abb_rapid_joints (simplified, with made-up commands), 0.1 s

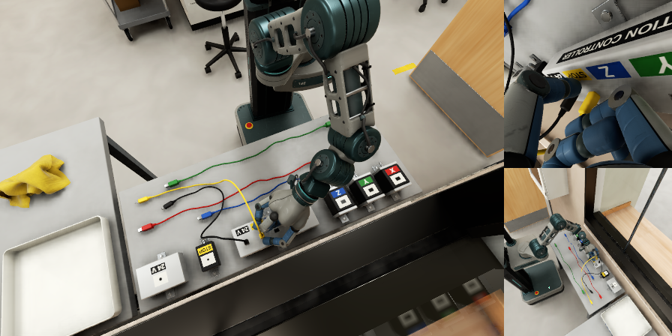R joints 48 -57 42 105 46 15 -26, 617 -289 61, 26 -67 -70, 95 30 7, 25, tips 0 -23 158, -17 0 122, 0 21 157, 23 0 94. Torso joints 517. Base. Camera 692 -316 717, -38 7 -92, 27 96 -4
MoveAbsJ [47.7,-57.1,42.3,105.4,46.2,14.6,-25.8], v10, fine, tool0;
g_MoveTo 25.2;
Set_thumb [0.0,-23.5,157.7];
Set_index [-17.1,0.0,122.1];
Set_middle [0.0,20.7,157.4];
Set_ring [22.5,0.0,94.1];
Set_torso [517.0];
Set_base [0.0,0.0,0.0];

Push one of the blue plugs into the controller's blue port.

MoveAbsJ [47.4,-57.2,41.8,105.5,46.4,15.2,-25.8], v20, fine, tool0;
g_MoveTo 24.4;
Set_thumb [0.0,-23.3,157.7];
Set_index [-24.9,0.0,107.7];
Set_middle [0.0,20.7,157.3];
Set_ring [23.5,0.0,98.1];
Set_base [0.2,0.0,0.0];
